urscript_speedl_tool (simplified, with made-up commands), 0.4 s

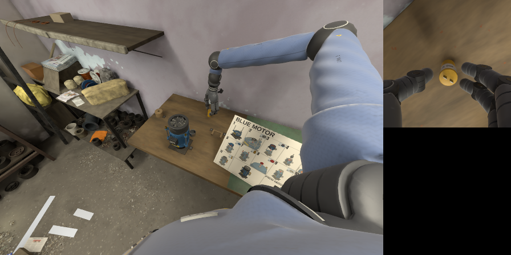R 135 654 734, 0 100 1, 41 1 -91, 45, tips 0 -35 177, 15 33 178, -15 33 178. Base. Head -20 49. Camera 712, 0 76 65, 100 0 0

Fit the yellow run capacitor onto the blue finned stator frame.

speedl(in_tool([0.000, -0.001, -0.001, 0.00, 0.00, 0.00]), a=5)
rq_move(198)
set_thumb([0.000, 0.016, -0.001])
set_index([0.000, -0.011, 0.000])
set_middle([0.000, -0.017, 0.001])
set_base([0.000, 0.000, 0.000])
set_head([0.00, 0.00])
